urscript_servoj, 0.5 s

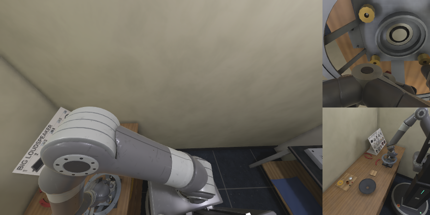R joints -71 38 22 119 -63 56 44, 158 415 81, 35 -17 -92, 33 94 -5, 32, tips 0 30 122, 30 -53 61, 0 86 179, -30 -55 58. Torso joints 818. Base. Camera 18 141 864, 64 -13 -76, -20 -98 0
servoj([-1.2405, 0.6622, 0.3797, 2.0773, -1.1060, 0.9751, 0.7676])
rq_move(201)
set_thumb([0.000, 0.030, 0.122])
set_index([0.030, -0.053, 0.061])
set_middle([0.000, 0.086, 0.179])
set_ring([-0.030, -0.055, 0.058])
set_torso([0.818])
set_base([0.000, 0.000, 0.0000])

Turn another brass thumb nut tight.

servoj([-1.2958, 0.7163, 0.3889, 1.9998, -1.0938, 1.0300, 0.7750])
rq_move(221)
set_thumb([0.000, 0.029, 0.121])
set_index([0.030, -0.052, 0.060])
set_middle([0.000, 0.073, 0.182])
set_ring([-0.030, -0.054, 0.058])
